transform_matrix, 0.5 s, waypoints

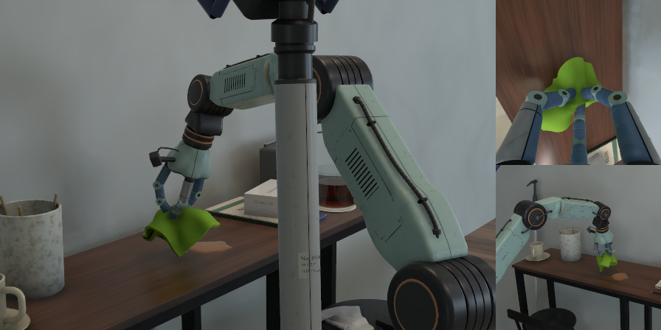R 558 345 1095, 14 32 -94, 98 7 17, 8, tips 0 -12 143, 11 6 143, -8 8 143. Camera -1041 400 1539, 97 -12 -22, -13 -99 -1
matrix: -0.124 0.982 0.143 0.558 0.946 0.073 0.316 0.345 0.299 0.175 -0.938 1.095; gripper: 0.008; thumb: 0.000 -0.012 0.143; index: 0.011 0.006 0.143; middle: -0.008 0.008 0.143

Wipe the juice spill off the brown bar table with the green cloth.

matrix: -0.013 0.984 0.179 0.607 0.956 -0.040 0.292 0.276 0.294 0.175 -0.940 1.045; gripper: 0.000; thumb: 0.000 0.004 0.134; index: -0.010 -0.006 0.128; middle: 0.010 -0.006 0.128
